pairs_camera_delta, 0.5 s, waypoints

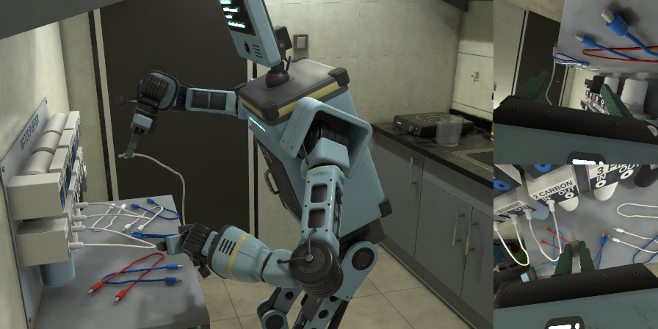R -350 -34 1506, -38 92 7, -24 -17 96, 14. L -190 218 1417, -37 15 92, -91 14 -39, 100. Base. Camera 1532, -1 -95 -31

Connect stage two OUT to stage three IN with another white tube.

R: position x=-23 y=-53 z=-19 rotation rx=+0.0 ry=-0.4 rz=-0.5 grip=-14 | L: position x=+1 y=+0 z=-1 | base forward=+0 left=+0 turn_left=+0.0
